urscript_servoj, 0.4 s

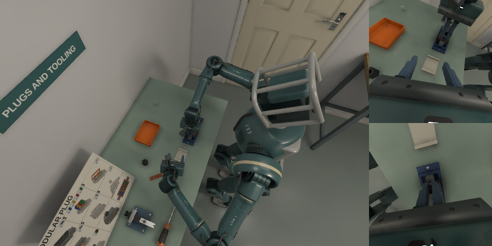R joints 94 14 -103 103 -89 78 1, 383 5 80, 0 -1 -100, 100 -4 0, 10. L joints 20 63 -23 115 -71 63 -54, 404 186 124, 14 -81 -58, -98 -17 1, 63. Torso joints 382. Base. Camera 257 521 1096, 15 -48 -86, -94 -33 2
servoj([1.6336, 0.2444, -1.7960, 1.7980, -1.5596, 1.3620, 0.0099]) # right
rq_move(232) # right
servoj([0.3423, 1.1003, -0.4098, 2.0102, -1.2465, 1.0924, -0.9390]) # left
rq_move(109) # left
set_torso([0.382])
set_base([0.000, 0.000, 0.0000])

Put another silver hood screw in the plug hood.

servoj([1.6107, 0.2486, -1.8104, 1.7962, -1.5816, 1.3395, 0.0077]) # right
rq_move(237) # right
set_base([0.000, 0.000, 0.0004])
